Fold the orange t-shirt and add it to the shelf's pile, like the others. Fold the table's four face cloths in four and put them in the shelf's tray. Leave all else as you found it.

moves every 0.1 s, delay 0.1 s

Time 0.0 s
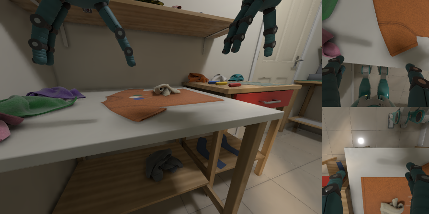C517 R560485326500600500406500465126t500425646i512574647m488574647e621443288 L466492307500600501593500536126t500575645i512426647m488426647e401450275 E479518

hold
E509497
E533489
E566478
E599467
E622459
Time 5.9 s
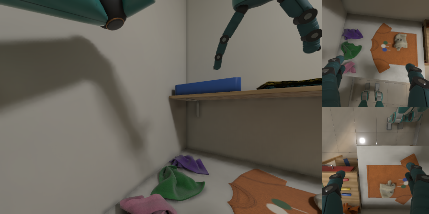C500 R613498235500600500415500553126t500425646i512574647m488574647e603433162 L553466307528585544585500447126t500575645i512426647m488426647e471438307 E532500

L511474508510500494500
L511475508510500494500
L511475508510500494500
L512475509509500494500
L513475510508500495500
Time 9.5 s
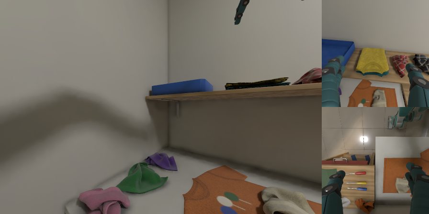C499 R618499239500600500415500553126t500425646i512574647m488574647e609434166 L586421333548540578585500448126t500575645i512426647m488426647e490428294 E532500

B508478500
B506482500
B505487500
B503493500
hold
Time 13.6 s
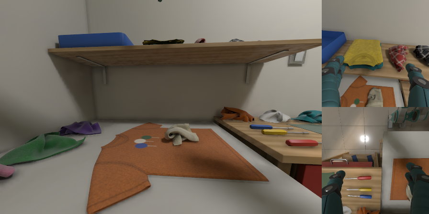C508 R589490297500600500400500503126t500425646i512574647m488574647e629443236 L515413362502539592600500497126t500575645i512426647m488426647e446419292 E500508

hold
hold
hold
L499507495498500500500
L499514490497501500500
L499521486495502500500
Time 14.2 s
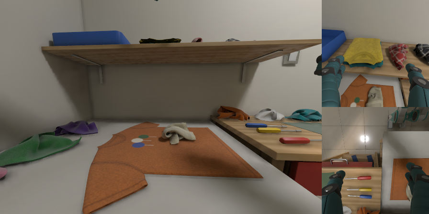C508 R590488297500600500400500501126t500425646i512574647m488574647e631441237 L514414359501541591600500498126t500575645i512426647m488426647e446418290 E500509

R500500500 L498526483494503500500
L498531481493503501500
L498533481492503501500
L499534482492503501500
L498534484492503500500
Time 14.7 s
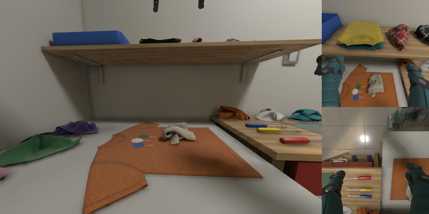C508 R590488297500600500400500501126t500425646i512574647m488574647e632441237 L513431349506553585600501493126t500575645i512426647m488426647e439423294 E500509

L499534486492503500500
L499534488492503501500
L499534490492504501500
L499534492492504501500
L499534494492503501500
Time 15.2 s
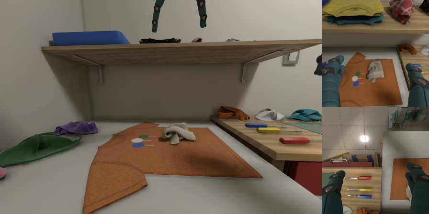C508 R590488297500600500400500501126t500425646i512574647m488574647e632441237 L513450342511564576599501486126t500575645i512426647m488426647e434430298 E500509

L499534496492503500500
L500535499493503500500
L500535501493502501500
L500534502493502502500
L500534503493502502500
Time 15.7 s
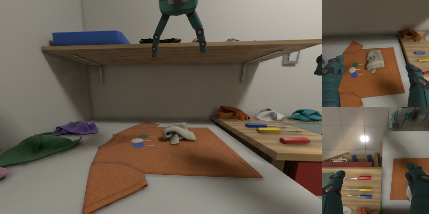C508 R590488297500600500400500501126t500425646i512574647m488574647e632441237 L513469341513574566598500481126t500575645i512426647m488426647e432439302 E500509

L500535504493501501500
L500535505494501501500
L500535507494502501500
L500535508494502501500
L500535510494501502500
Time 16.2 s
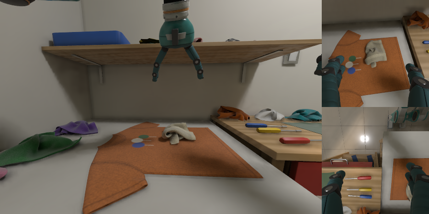C508 R590488297500600500400500501126t500425646i512574647m488574647e632441237 L513489344512582556598500478126t500575645i512426647m488426647e432450305 E500509

L500535512493501502500
L500535514493501501500
L500535515494502501500
L500535516494502501500
L500535517494501501500
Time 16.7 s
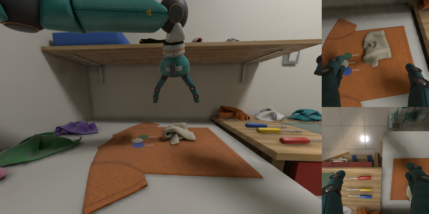C508 R590488297500600500400500501126t500425646i512574647m488574647e631441237 L513508352511589545597500475126t500575645i512426647m488426647e434460306 E500509

L500533519494501501500
L500530519495501501500
L500524515496501501500
L500517511
L500509506499500500500
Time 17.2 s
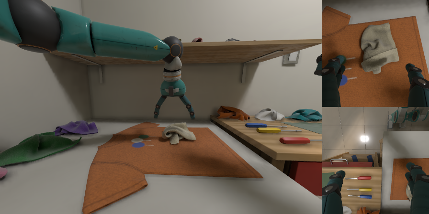C508 R590488297500600500400500501126t500425646i512574647m488574647e631441237 L513523361510593536596500474126t500575645i512426647m488426647e440468307 E500509

hold
hold
L500499500
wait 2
L500501501
L500503502
L501505502
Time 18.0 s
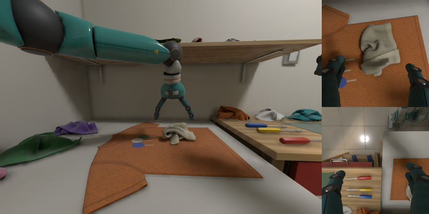C508 R590488297500600500400500501126t500425646i512574647m488574647e631441237 L513524361510593536597500474126t500575645i512426647m488426647e440469307 E500509

L501505502
L500506502499499500500
L500506502
L501505502
L500505502500499501500
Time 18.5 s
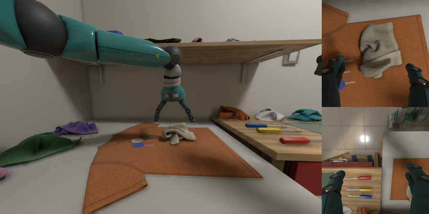C508 R590488297500600500400500501126t500425646i512574647m488574647e631441237 L513527363510593535597499475126t500575645i512426647m488426647e442471307 E500509

L500506502
L500506502
L500505502
L500505502500499500500
L501505502
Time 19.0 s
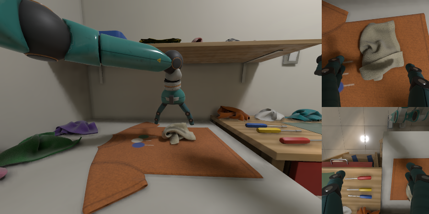C508 R590488297500600500400500501126t500425646i512574647m488574647e631441237 L513530364508593535597500476126t500575645i512426647m488426647e443472307 E500509

L501505502
L501505502500499500500
L500505503
L500505503
L500505502
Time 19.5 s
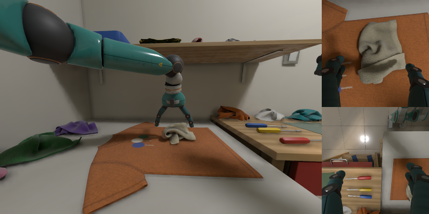C508 R590488297500600500400500501126t500425646i512574647m488574647e631441237 L514533365508593535597500477126t500575645i512426647m488426647e445474307 E500509

L501505502499499500500
L501505502
L500505502
L500505502500499500500
L500505502
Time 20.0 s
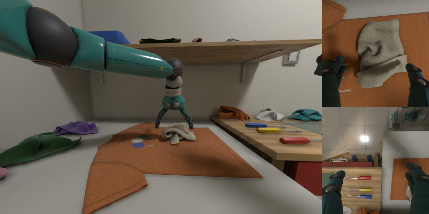C508 R590488297500600500400500501126t500425646i512574647m488574647e631441237 L514535366507594534598500479126t500575645i512426647m488426647e446475307 E500509

L500505502
L500505502
L501505502500499500500
L501505502
L501506502
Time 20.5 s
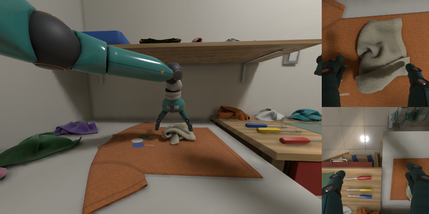C508 R590488297500600500400500501126t500425646i512574647m488574647e631441237 L514538367507594534598500480126t500575645i512426647m488426647e448477306 E500509

L500506502
L500505503499499500500
L500505503
L501505502500499500500
hold
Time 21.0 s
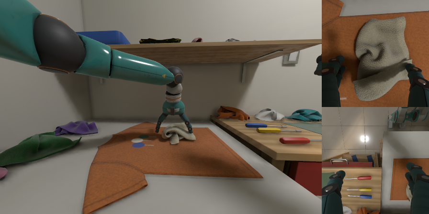C508 R590488297500600500400500501126t500425646i512574647m488574647e632441237 L514541369507594534598500481126t500575645i512426647m488426647e450478306 E500509

L500501500
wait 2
Lt500498500i500502500m500502500
Lt500490500i500510500m500510500
Lt500488500i500512500m500512500
Lt500489500i500511500m500511500
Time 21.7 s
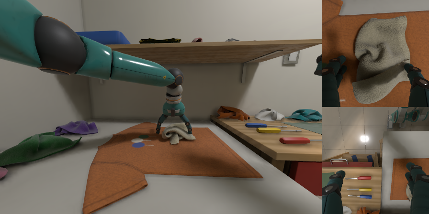C508 R590488297500600500400500501126t500425646i512574647m488574647e632441237 L514542369506594534598500482115t500567646i512435647m488435647e450479306 E500509

Lt500492500i500511500m500511500
Lt500493500i500504500m500504500
Lt500494500i500504500m500504500
Lt500502500i500501500m500501500
Lt500494502i500510501m500510501
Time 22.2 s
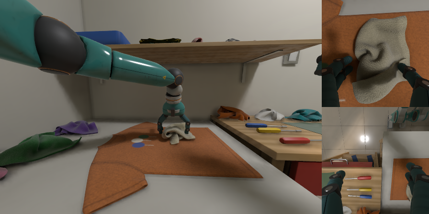C508 R590488297500600500400500501126t500425646i512574647m488574647e632441237 L514542369506594534598500482097t500557646i512443647m488443647e450479306 E500509

Lt500500499i500502500m500502500
Lt500494500i500504500m500504500
Lt500482499i500512500m500512500
Lt500501499i500499499m500499499
Lt500504499i500496499m500496499
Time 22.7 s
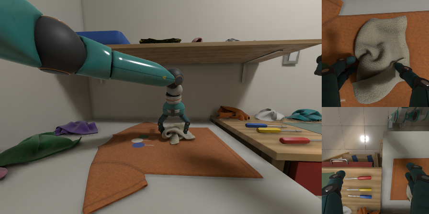C508 R590488297500600500400500501126t500425646i512574647m488574647e632441237 L514542369506594534598500482075t500546646i512454647m488454647e450479306 E500509

hold
hold
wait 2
Lt500495500i500502500m500502500
Lt500487500i500511500m500511500
Lt500486500i500513500m500513500
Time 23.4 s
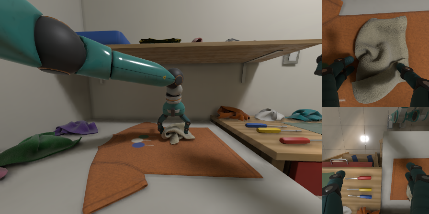C508 R590488297500600500400500501126t500425646i512574647m488574647e631441237 L514542369506594534598500482085t500551645i512449646m488449646e450479306 E500509

Lt500491500i500513500m500513500
Lt500496500i500512500m500512500
Lt500498500i500505500m500505500
Lt500496500i500505500m500505500
Lt500496500
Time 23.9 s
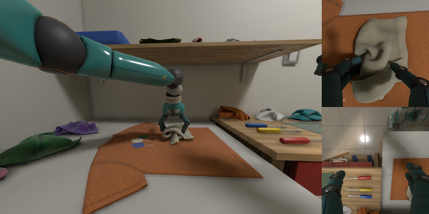C508 R590488297500600500400500501126t500425646i512574647m488574647e631441237 L514542369506594534598500482061t500541645i512463646m488463646e450479306 E500509

Lt500495500
Lt500498500
Lt500485497i500512498m500512498
Lt500475493i500520496m500520496
Lt500477494
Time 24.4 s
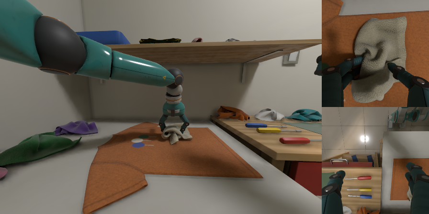C508 R590488297500600500400500501126t500425646i512574647m488574647e631441237 L514542369506594534598500482036t500527643i512474645m488474645e450479306 E500509

Lt500488497i500511498m500511498
Lt500498501i500505500m500505500
Lt500502503i500501502m500503501
Lt500503502i500499502m500501501
Lt500502502m500501501
Lt500502501i500499501
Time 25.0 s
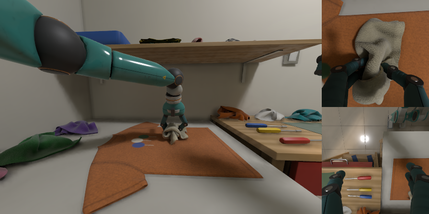C508 R590488297500600500400500501126t500425646i512574647m488574647e631441237 L514542369506594534598500482024t500522644i512481646m488480646e450479306 E500509

Lm500501501
Lt500501501
Lt500497500i500502500m500503500
Lt500494499i500505499m500506498
hold
Lt500496499m500504499
Lt500499500i500501500
Lm500502500
Lt500500501i500500501
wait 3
Lt500495498i500504499m500506499
Lt500485494i500512496m500513496
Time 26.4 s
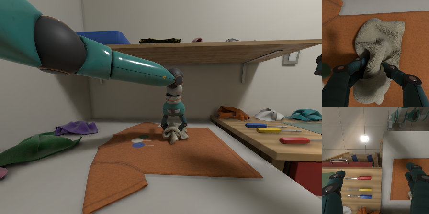C508 R590488297500600500400500501126t500425646i512574647m488574647e631441237 L514542369506594534598500481021t500521645i512483647m488482647e450479306 E500509

Lt500475489i500519492m500521492
Lt500473487i500520491m500522490
Lt500477489m500520492
Lt500480491i500514494m500518493
Lt500483492i500512495m500516494
Lt500485494i500511496m500515495
Lt500486494i500510496m500514495
Lt500481491i500514494m500518493
Lt500471484i500522489m500526488
Lt500471483m500526487
Lt500471483i500522489
Li500522489m500526487
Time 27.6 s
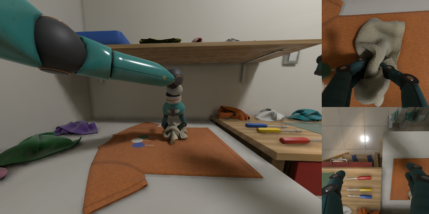C508 R590488297500600500400500501126t500425646i512574647m488574647e631441237 L514542369506594534598500482008t500514644i512490645m488487646e450479306 E500509

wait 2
L500494499
L500487497
L499479496501499500500
L498475494
L497472493500499500500
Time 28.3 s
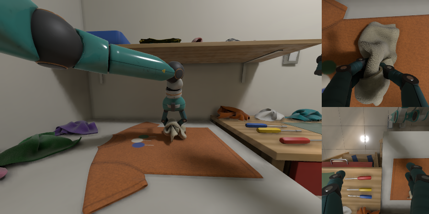C508 R590488297500600500400500501126t500425646i512574647m488574647e632441237 L514534367506593535598500482008t500514644i512490645m488487646e447474307 E500509

L496471492500499500500
L495471492501498500500
L495473491
L494475490501499500500
L493476490501498500500
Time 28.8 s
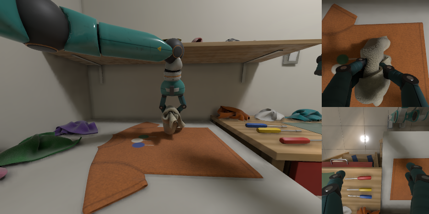C508 R590488297500600500400500501126t500425646i512574647m488574647e632441237 L511519362505593537599501485008t500513644i512490645m488487646e441466307 E500509

L492476490501497500500
L489477489500497500500
L485477487500497500500
L483477486501497500500
L481478486501497500500
